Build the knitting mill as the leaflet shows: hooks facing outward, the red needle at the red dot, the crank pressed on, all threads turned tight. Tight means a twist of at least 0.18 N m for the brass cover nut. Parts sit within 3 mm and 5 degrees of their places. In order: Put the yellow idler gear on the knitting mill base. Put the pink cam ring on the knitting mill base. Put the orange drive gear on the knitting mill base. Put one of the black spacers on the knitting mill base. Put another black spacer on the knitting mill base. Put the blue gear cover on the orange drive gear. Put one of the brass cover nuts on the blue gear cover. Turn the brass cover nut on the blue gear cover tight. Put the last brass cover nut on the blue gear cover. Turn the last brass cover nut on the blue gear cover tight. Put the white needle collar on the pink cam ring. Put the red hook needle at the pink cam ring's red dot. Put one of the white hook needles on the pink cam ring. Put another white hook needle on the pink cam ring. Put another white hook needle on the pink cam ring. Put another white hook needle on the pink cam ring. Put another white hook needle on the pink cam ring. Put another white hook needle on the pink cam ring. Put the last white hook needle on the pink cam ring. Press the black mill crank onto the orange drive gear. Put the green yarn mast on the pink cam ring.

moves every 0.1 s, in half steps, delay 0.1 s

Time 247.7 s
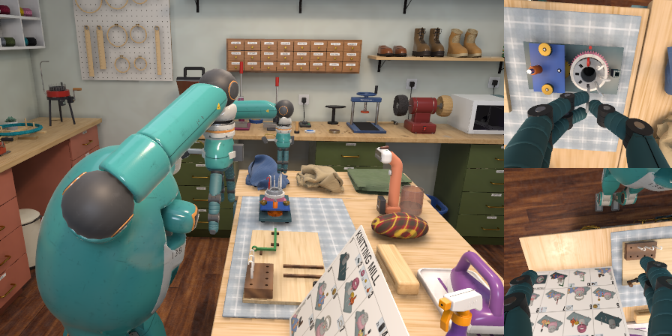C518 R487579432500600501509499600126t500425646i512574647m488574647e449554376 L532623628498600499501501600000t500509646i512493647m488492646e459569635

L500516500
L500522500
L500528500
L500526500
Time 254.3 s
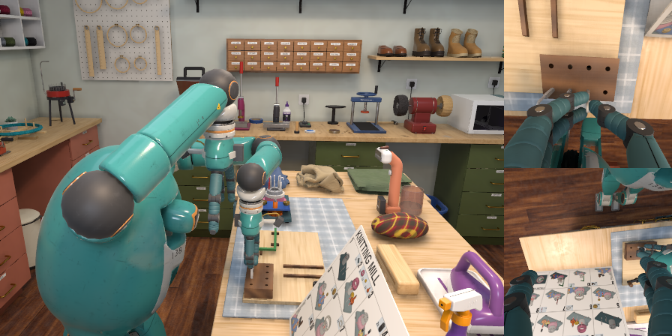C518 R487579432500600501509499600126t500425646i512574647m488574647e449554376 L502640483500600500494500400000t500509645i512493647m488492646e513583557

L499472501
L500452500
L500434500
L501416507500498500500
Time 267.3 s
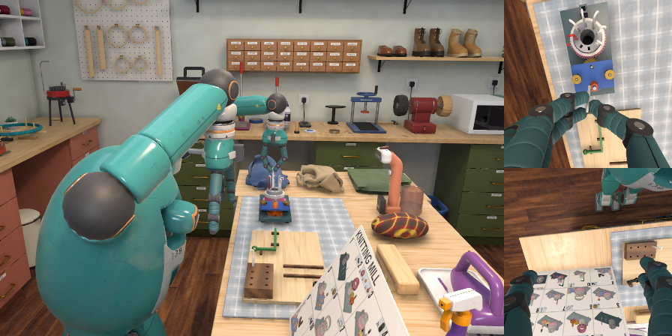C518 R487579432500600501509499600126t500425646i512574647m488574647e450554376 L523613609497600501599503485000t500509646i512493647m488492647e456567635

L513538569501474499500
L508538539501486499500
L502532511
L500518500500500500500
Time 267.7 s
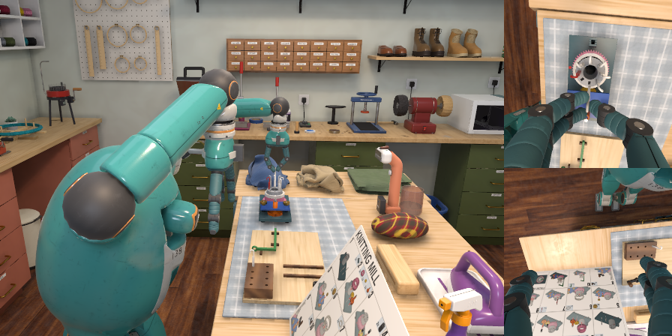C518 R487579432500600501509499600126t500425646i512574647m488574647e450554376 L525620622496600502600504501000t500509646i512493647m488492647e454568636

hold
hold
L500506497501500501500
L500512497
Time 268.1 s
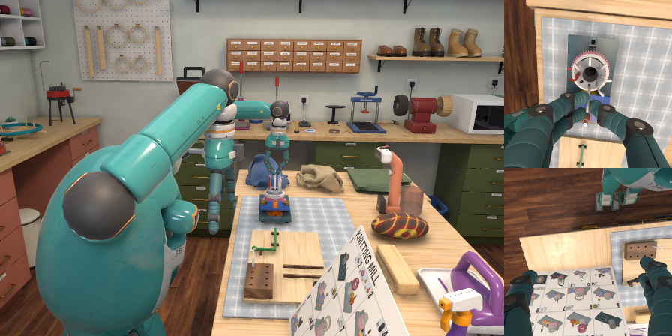C518 R487579432500600501509499600126t500425646i512574647m488574647e450554376 L525622622496600502600504501000t500509646i512493647m488492647e455568636

L500516500501500501500
L500516500
L500524500
L500530500
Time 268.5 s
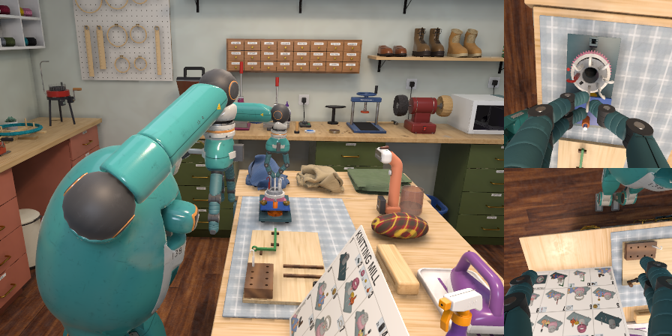C518 R487579432500600501509499600126t500425646i512574647m488574647e450554376 L525626622495600503600505501000t500509646i512493647m488492647e455569636

L500526500
L500516500
L500508500
hold
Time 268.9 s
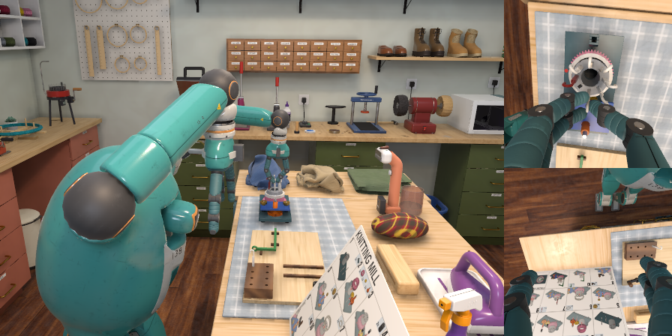C518 R487579432500600501509499600126t500425646i512574647m488574647e450554376 L525630622495600503600505501000t500509646i512493647m488492647e455570636

hold
hold
Li500501500
Lt500499500i500501500m500501500
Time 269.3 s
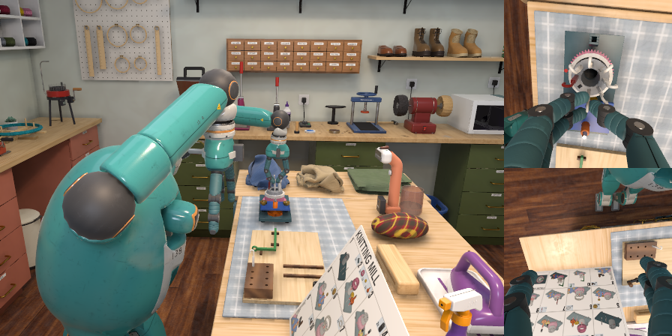C518 R487579432500600501509499600126t500425646i512574647m488574647e450554376 L525630622495600503600505501000t500509646i512493647m488492647e455570636

Lt500502500i500498500m500498500
Lt500503500i500498500m500497500
Lt500502500
Lm500499500
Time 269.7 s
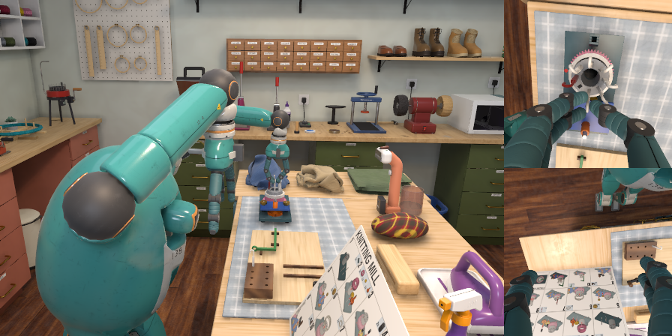C518 R487579432500600501509499600126t500425646i512574647m488574647e450554376 L525630622495600503600505501003t500511645i512491647m488490647e455569636

L500492500t500501500
L501482501m500501500
L498476486500506500500i500498499
L491478457500516500500
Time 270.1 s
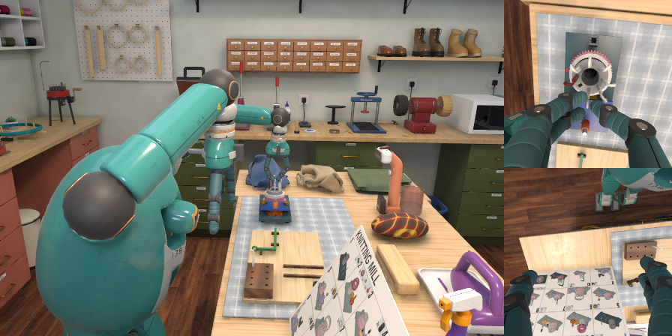C518 R487579432500600501509499600126t500425646i512574647m488574647e450554376 L525627620496600503600504499004t500512645i512491647m488490647e455569636

L486486427500526500500t500501500i500497499m500499500e506490495
L482498408500534500500i500498500
L480506400499540499500
L479510398499540499500m500499500
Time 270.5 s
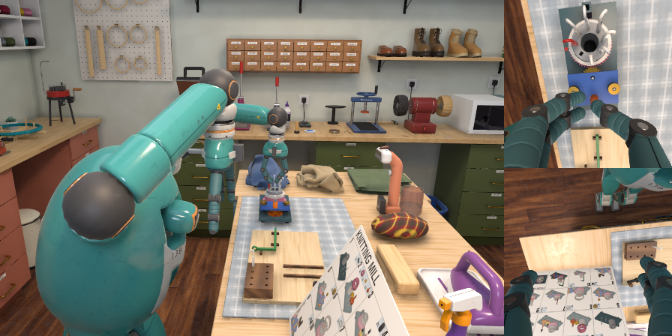C518 R487579432500600501509499600126t500425646i512574647m488574647e450554376 L522626602497600504597504475006t500512646i512489646m488489647e458568635

L480508397499540499500
L482508398499540501500
L482508398499540501500
L482508398497540500500
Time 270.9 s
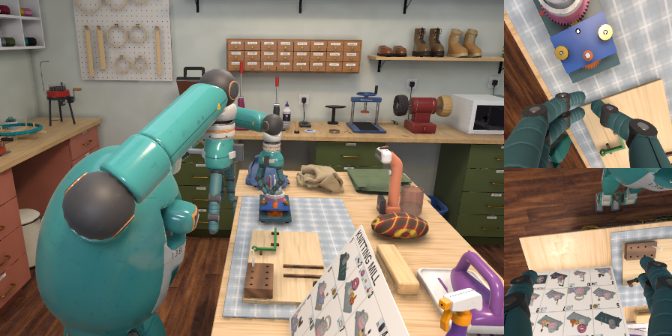C518 R487579432500600501509499600126t500425646i512574647m488574647e450554376 L518628579498600504585503447007t500512646i512488647m488489647e468571632

L482506398497540500500
L482508398499540501500e569508457
L482508398500540500500e572510449
L480508397499540499500e573514440
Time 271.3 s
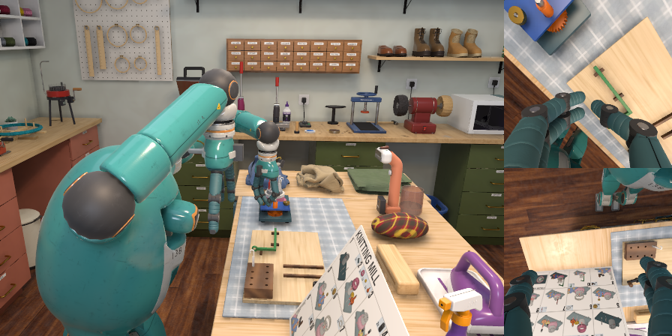C518 R487579432500600501509499600126t500425646i512574647m488574647e450554376 L514629556500600503564503423007t500512646i512488647m488489647e484573622

L482508398497538500500
L482506398497538500500
L482508398499540501500
L482508398499540501500
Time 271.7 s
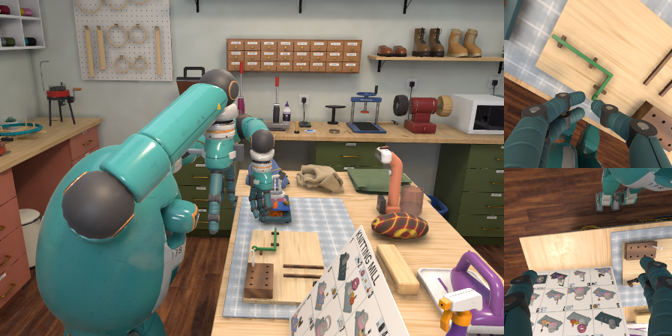C518 R487579432500600501509499600126t500425646i512574647m488574647e450554376 L509631533500600502538502408007t500512646i512488647m488489647e499577605

L482508398497540500500
L482508398497540500500e545504403
L483508406499536501500e535502407
L485506417499532501500
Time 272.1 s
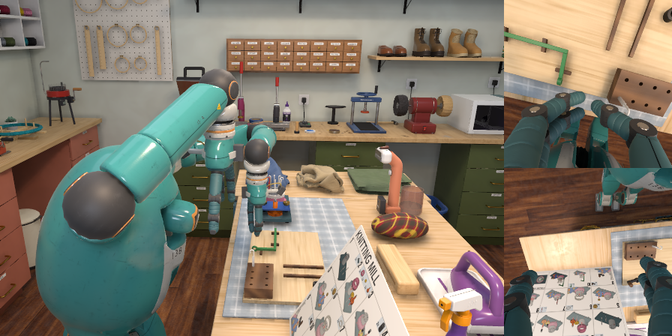C518 R487579432500600501509499600126t500425646i512574647m488574647e450554376 L505633510500600501509501400007t500512646i512488647m488489647e509579584

L489502434497526500500
L491504451497520500500
L495502470500512500500
L498502486500504500500
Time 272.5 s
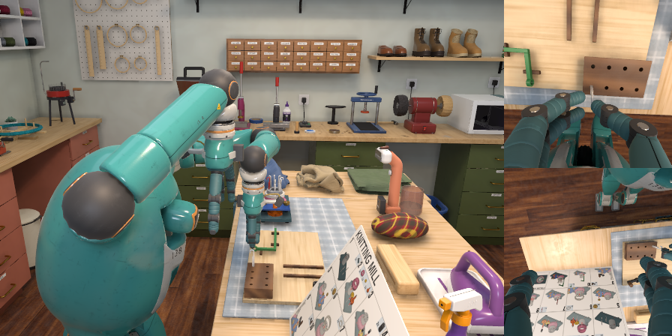C518 R487579432500600501509499600126t500425646i512574647m488574647e450554376 L503633499500600501494501400007t500512646i512488647m488489647e512580572

L500500497
hold
hold
L500512500
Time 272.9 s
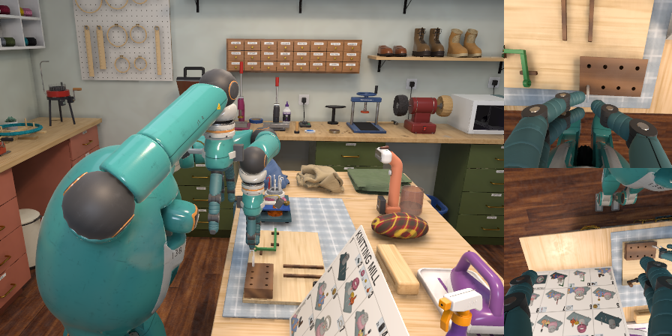C518 R487579432500600501509499600126t500425646i512574647m488574647e450554376 L503633498500600500493500400007t500512646i512488647m488489647e512580572

L501524501
L501530501500502500500
L500528500
hold
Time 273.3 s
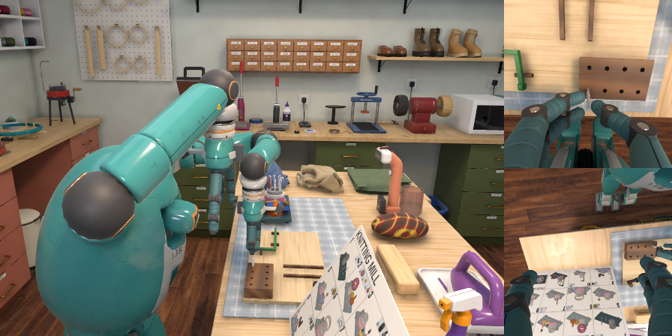C518 R487579432500600501509499600126t500425646i512574647m488574647e450554376 L504639499500600500493500400007t500512646i512488647m488489647e512583572

L500504500
L500500500t500496500i500504500m500504500
Lt500495500i500505500m500505500
Lt500495500i500505500m500505500
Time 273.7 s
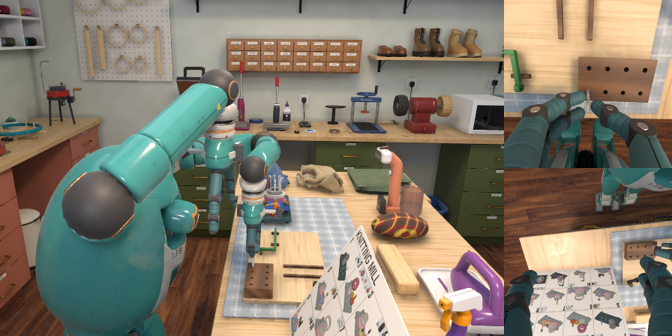C518 R487579432500600501509499600126t500425646i512574647m488574647e450554376 L503640499500600500493500400002t500510646i512491647m488491647e512583572

Lt500495500i500505500m500505500
Lt500498499i500501499m500501499
Lm500501499
hold
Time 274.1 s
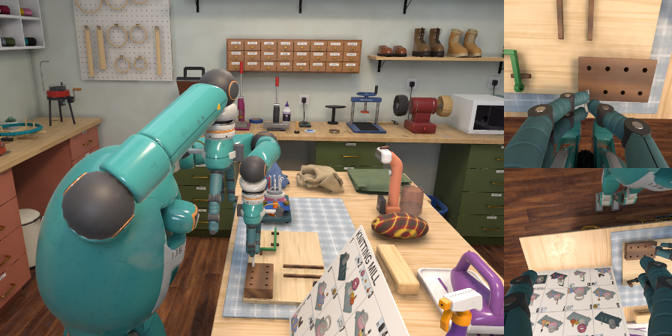C518 R487579432500600501509499600126t500425646i512574647m488574647e450554376 L504640498500600500493500400000t500508646i512493646m488492647e512583572

Lt500497499i500502500m500503499
hold
hold
L500488500
L500472500
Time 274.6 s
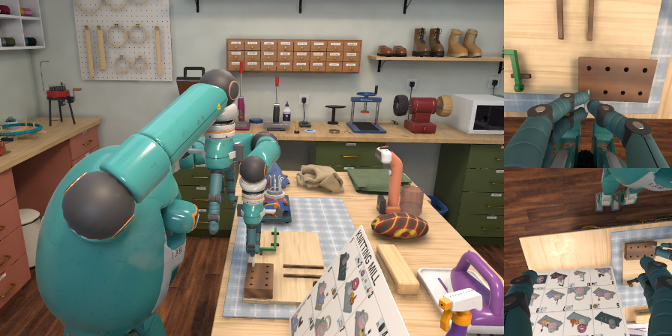C518 R487579432500600501509499600126t500425646i512574647m488574647e450554376 L504640499500600500493500400000t500508646i512493647m488493647e512583572

L500452500
L501442507
L505446539500496500500
L510462574500490500500
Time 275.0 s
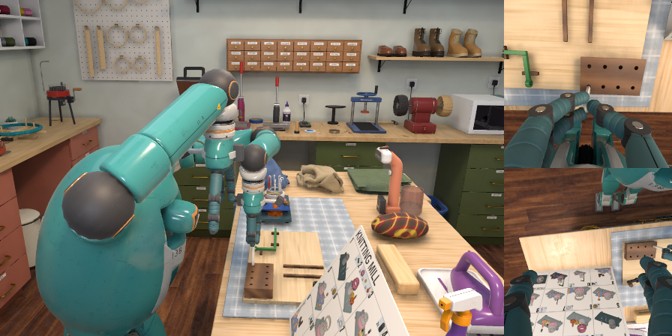C518 R487579432500600501509499600126t500425646i512574647m488574647e450554376 L504629500500600500493500400000t500507646i512494647m488493647e511577576

L512478597501488501500
L514490603503488500500
L515494604503488500500
L515494604503488500500e446490599
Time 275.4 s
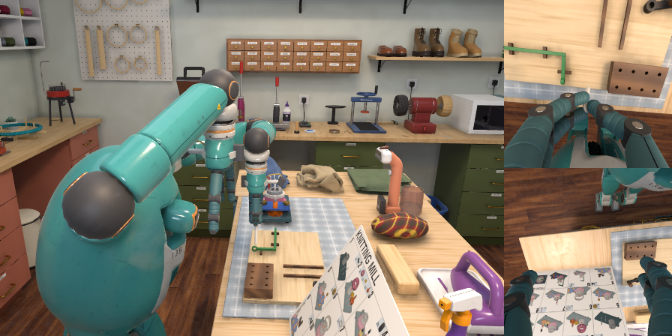C518 R487579432500600501509499600126t500425646i512574647m488574647e450554376 L507624521500600501502501400000t500507646i512494647m488493647e503576598

L514494603503488500500
L514494603501488499500
L514496603503486500500
L515494604503486500500
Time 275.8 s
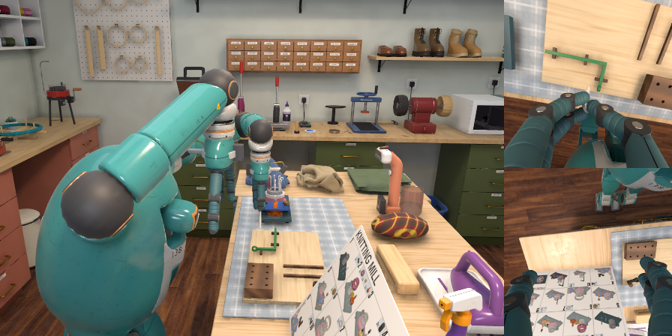C518 R487579432500600501509499600126t500425646i512574647m488574647e449554376 L510623544500600502512502401000t500507645i512494647m488493647e489574617

L514492603503488500500
L514492603503488500500
L516494601500488500500
L517494603500488500500
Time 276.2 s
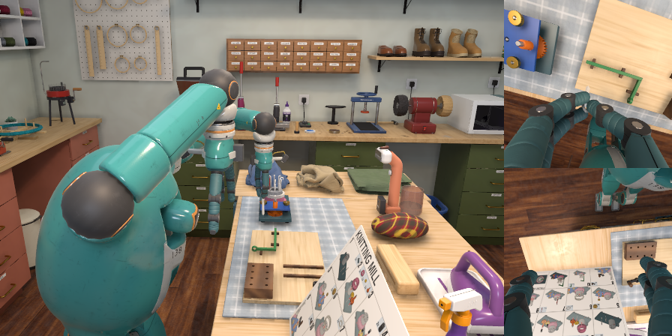C518 R487579432500600501509499600126t500425646i512574647m488574647e449554376 L513621568500600503521503402000t500507645i512494647m488493647e471571630

L516494601503488500500
L516492601503488500500
L515492604503488500500
L515494604501488499500
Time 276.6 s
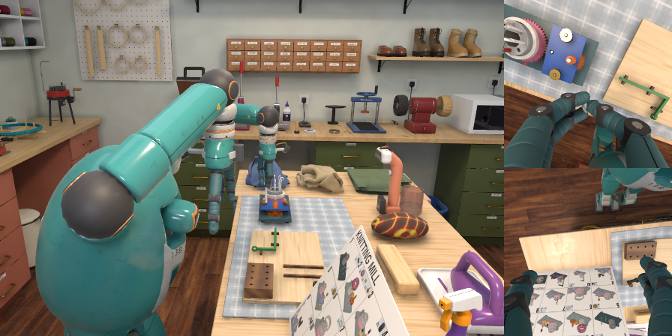C518 R487579432500600501509499600126t500425646i512574647m488574647e449554376 L516620591499600504530504405000t500507645i512494647m488493647e457568635

L517494603501486499500
L516494601503486500500
L515498594503488500500
L514502582503490500500
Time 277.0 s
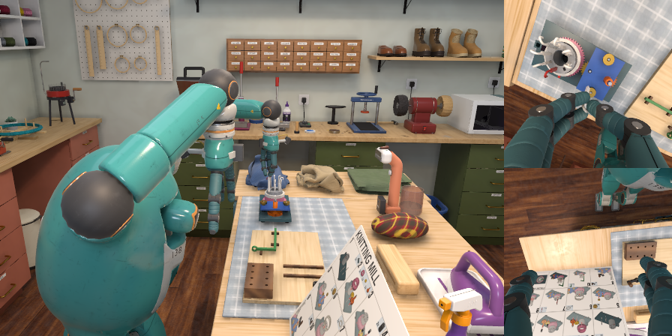C518 R487579432500600501509499600126t500425646i512574647m488574647e449554376 L520619614499600505540505408000t500507645i512494647m488493647e450566637

L509512549
L503520519
L501514504
hold
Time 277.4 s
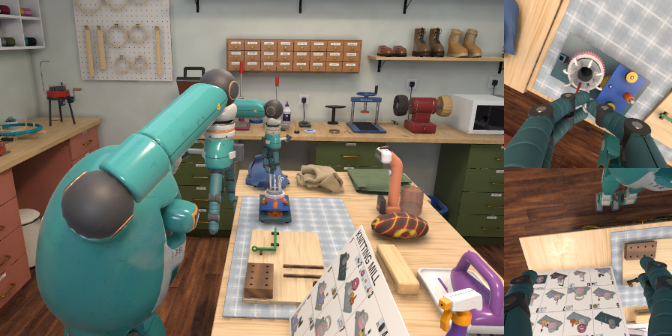C518 R487579432500600501509499600126t500425646i512574647m488574647e449554376 L521622623498600506543506410000t500507645i512494647m488493647e449566637

hold
L500502500501518501500
L501502499503536503500
L502502496503542503500
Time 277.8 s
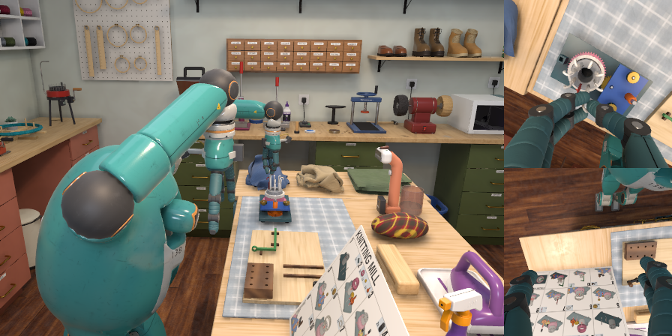C518 R487579432500600501509499600126t500425646i512574647m488574647e449554376 L521622623498600507534507406000t500507645i512494647m488493647e449566637

L500500497503540503500
L499500499501524501500
L499500499501508501500
L500500500
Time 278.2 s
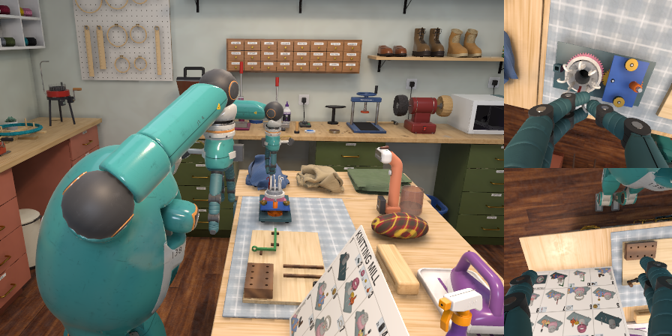C518 R487579432500600501509499600126t500425646i512574647m488574647e449554376 L521622623498600509511509401000t500507645i512494647m488493647e450566637

hold
hold
L500504500
L501510499
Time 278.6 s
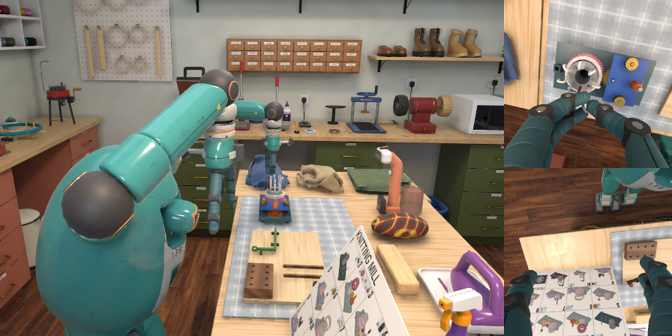C518 R487579432500600501509499600126t500425646i512574647m488574647e449554376 L521622623498600509511509401000t500507645i512494647m488493647e450567637

L501512499
L500514500
L500518500
L500524500
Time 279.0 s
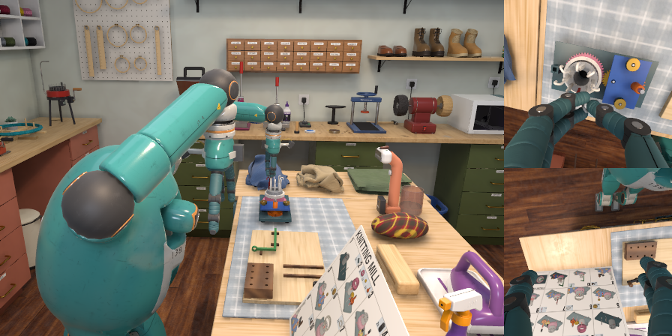C518 R487579432500600501509499600126t500425646i512574647m488574647e449554376 L521626623498600509511509401000t500507645i512494647m488493647e450567637

L500520500
L500512500
L500506500
hold
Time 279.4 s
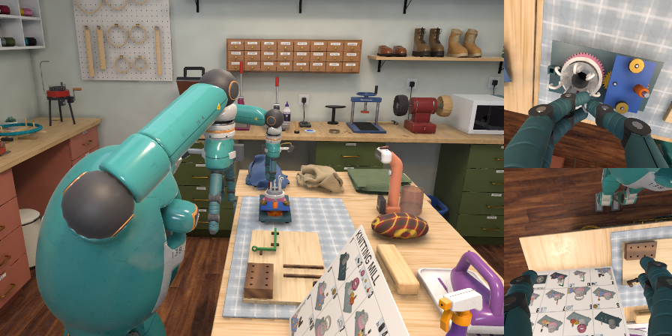C518 R487579432500600501509499600126t500425646i512574647m488574647e449554376 L521629623498600509511509401000t500507645i512494647m488493647e450567637

hold
hold
Lt500499500m500501500
Lt500501500m500501500
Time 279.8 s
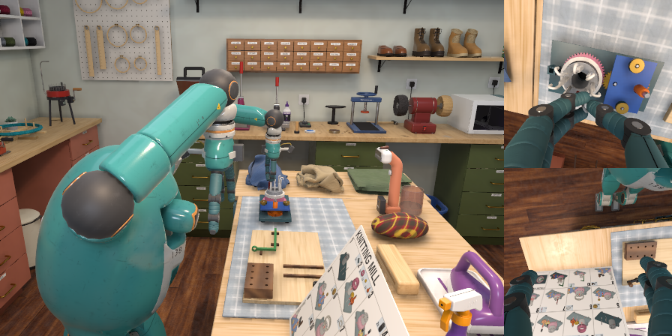C518 R487579432500600501509499600126t500425646i512574647m488574647e449554376 L521629623498600509511509401000t500507645i512494647m488493647e450567637

Lt500502500i500498500m500498500
Lt500503500i500497500m500497500
Lt500503500i500496500m500496500
Lm500498500
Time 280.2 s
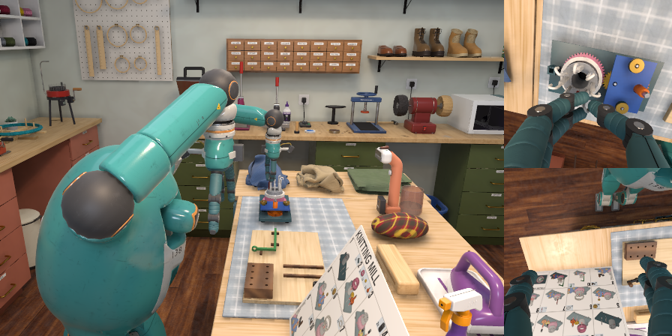C518 R487579432500600501509499600126t500425646i512574647m488574647e449554376 L521629623498600509511509401001t500510646i512492647m488491647e450567637

Li500498500
hold
L500494500
L500486500
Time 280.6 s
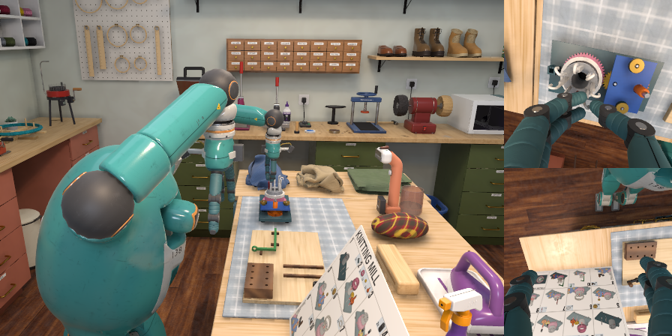C518 R487579432500600501509499600126t500425646i512574647m488574647e449554376 L521628623498600509511509401004t500511646i512490647m488490647e450567637

L500480500t500504500i500496500m500496500
L500478500
L500484500i500496500
hold
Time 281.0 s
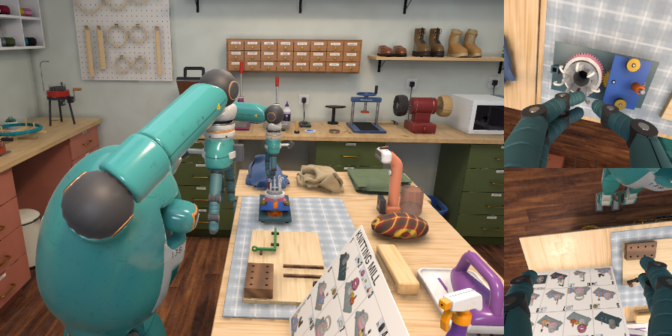C518 R487579432500600501509499600126t500425646i512574647m488574647e449554376 L521624623498600509511509401011t500514646i512487647m488486647e450567637

L500498500
hold
hold
hold
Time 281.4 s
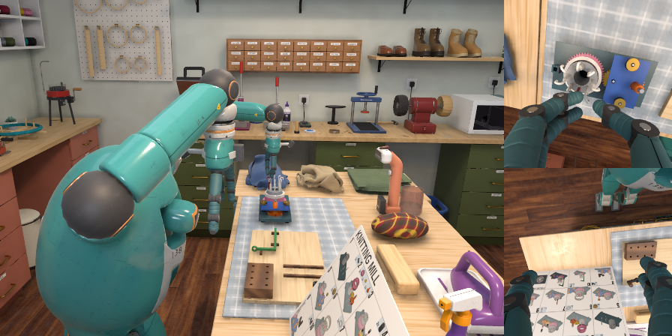C518 R487579432500600501509499600126t500425646i512574647m488574647e449554376 L521624623498600509511509401012t500515646i512486647m488486647e450567637

hold
hold
hold
L500488497500502500500t500506500i500495500m500495500
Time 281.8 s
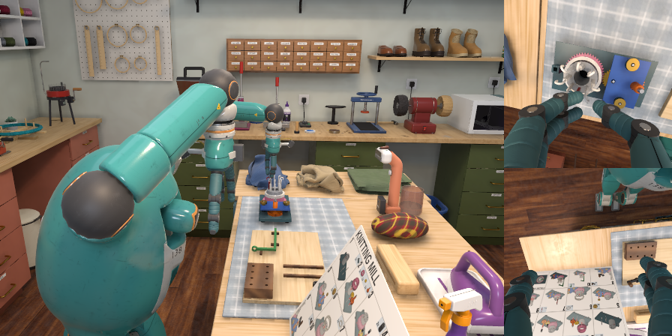C518 R487579432500600501509499600126t500425646i512574647m488574647e449554376 L521624623498600509511509401012t500515646i512486647m488486647e450567637

L502478487500504500500t500509500i500492500m500492500
L507480459499510499500
L512488430497518500500e530502492
L516502410499524501500e546508488
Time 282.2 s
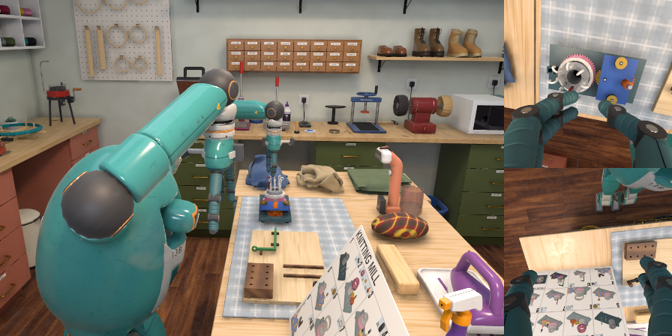C518 R487579432500600501509499600126t500425646i512574647m488574647e450554376 L523620614499600508503508400027t500523646i512479647m488479647e454567636

L518512398500526500500e557518486
L517520396499526501500
L518520398497526500500
L518522398497526500500
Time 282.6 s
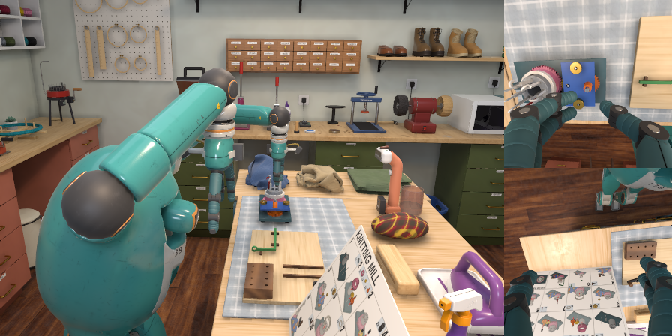C518 R487579432500600501509499600126t500425646i512574647m488574647e449554376 L527624591500600507483507402029t500524646i512478647m488478647e468572632

L518518398497526500500
L518518398497526500500
L520520396497526500500e572516449
L520520396497526500500
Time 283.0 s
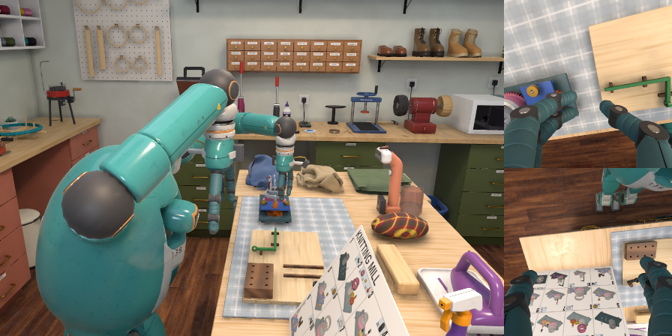C518 R487579432500600501509499600126t500425646i512574647m488574647e450554376 L531628568501600505464506407029t500524646i512478647m488478647e484577623

L520520396497528500500
L518520398499528501500
L518520398499526501500
L520520396497526500500
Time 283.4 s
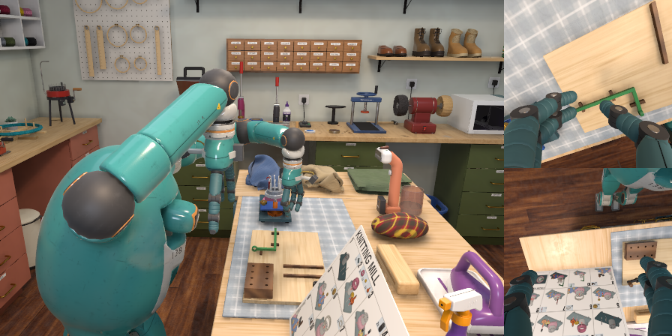C518 R487579432500600501509499600126t500425646i512574647m488574647e450554376 L536633545501600504446504416029t500524646i512478647m488478647e498582607

L519520395497526500500
L518520398497526500500
L520520396497526500500
L519518395497526500500
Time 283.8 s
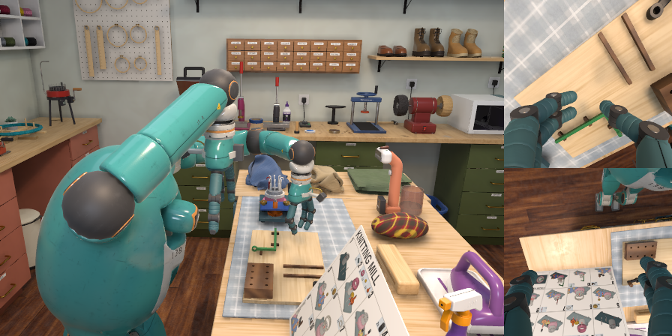C518 R487579432500600501509499600126t500425646i512574647m488574647e450554376 L540637522501600502430502429029t500524646i512478647m488478647e509586588

L519518395499526501500
L520518396499526501500
L518520400497526500500
L516518410497524500500
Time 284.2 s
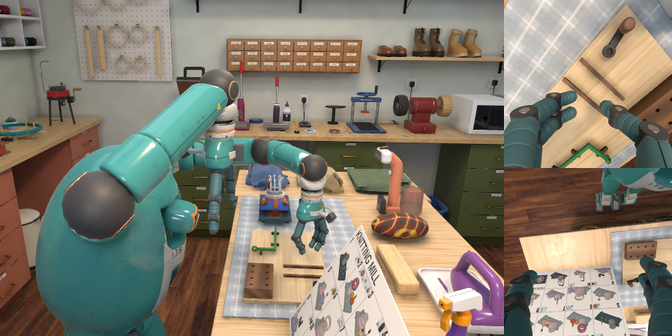C518 R487579432500600501509499600126t500425646i512574647m488574647e450554376 L544642499500600501417501444029t500524646i512478647m488478647e513588566

L513514424497520500500
L510510442497514500500
L509508457500510500500
L506504476500506500500
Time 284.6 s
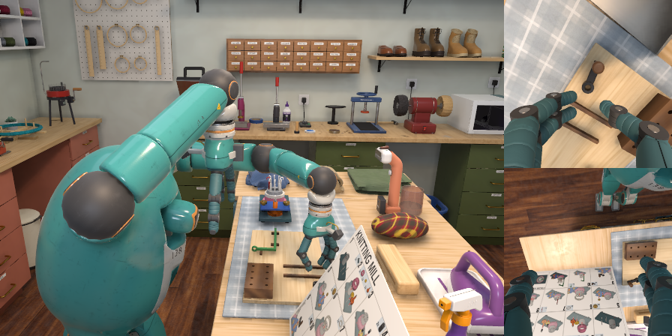C518 R487579432500600501509499600126t500425646i512574647m488574647e450554376 L547644485499600500411500455029t500524646i512478647m488478647e513589551

hold
hold
hold
L501508504500502500500
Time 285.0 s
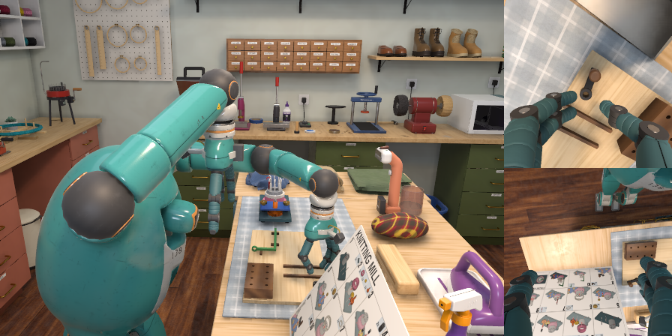C518 R487579432500600501509499600126t500425646i512574647m488574647e450554376 L547644484500600500410500456029t500524646i512478647m488478647e512589550

L501518507500504500500
L500532506500504500500
L500540503
L500538500499502499500
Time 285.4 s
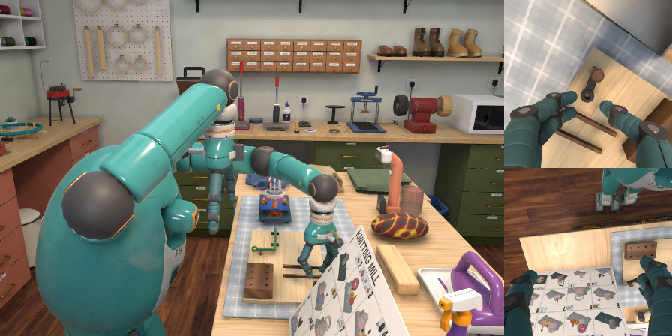C518 R487579432500600501509499600126t500425646i512574647m488574647e450554376 L547651486500600500409500458029t500524646i512478647m488478647e513592552

L501530499
L500522500500500500500
L500512500
hold
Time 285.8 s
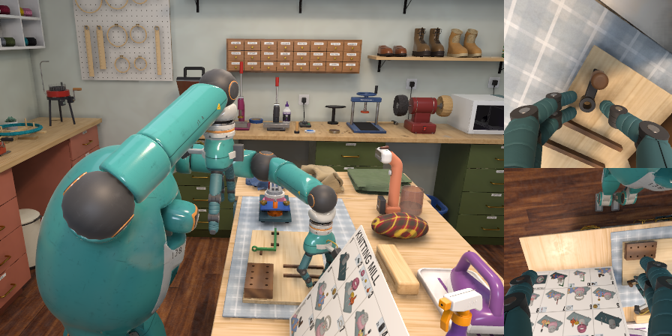C518 R487579432500600501509499600126t500425646i512574647m488574647e450554376 L547656485500600500409500458029t500524646i512478647m488478647e512595552

hold
Lt500495500i500504500m500505500
Lt500494500i500505500m500506500
Li500505500
Lt500494500i500505500m500506500
